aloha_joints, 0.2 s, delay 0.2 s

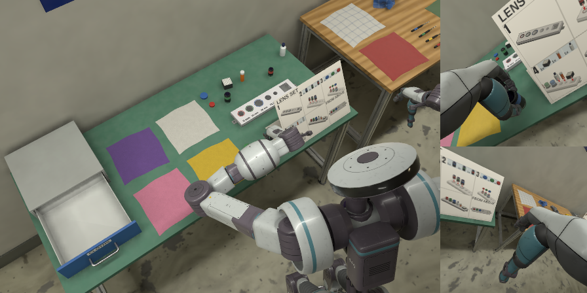R joints 70 107 -49 131 71 -53 47, 517 -503 282, -1 0 -100, 99 -15 -1, 119, tips 21 -14 152, 30 130 154, 6 130 155. L joints 77 35 -69 124 25 -105 86, 622 47 112, 1 1 -100, -96 -27 -1, 34, tips 22 -30 153, 30 -84 155, 6 -84 154. Torso joints 471. Base. Camera -311 518 1742, 52 -11 -85, -28 -96 -5
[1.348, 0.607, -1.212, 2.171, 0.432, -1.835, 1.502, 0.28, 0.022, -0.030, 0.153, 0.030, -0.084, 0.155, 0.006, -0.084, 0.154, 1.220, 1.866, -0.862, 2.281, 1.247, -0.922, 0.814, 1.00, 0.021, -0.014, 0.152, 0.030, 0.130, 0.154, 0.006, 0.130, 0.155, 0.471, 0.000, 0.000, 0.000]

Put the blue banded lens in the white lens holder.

[1.372, 0.783, -1.177, 2.253, 0.562, -1.589, 1.239, 0.16, 0.023, -0.049, 0.149, 0.030, -0.071, 0.152, 0.006, -0.077, 0.152, 1.220, 1.865, -0.861, 2.282, 1.246, -0.924, 0.814, 1.00, 0.021, -0.014, 0.152, 0.030, 0.130, 0.154, 0.006, 0.130, 0.155, 0.472, 0.000, 0.000, 0.000]
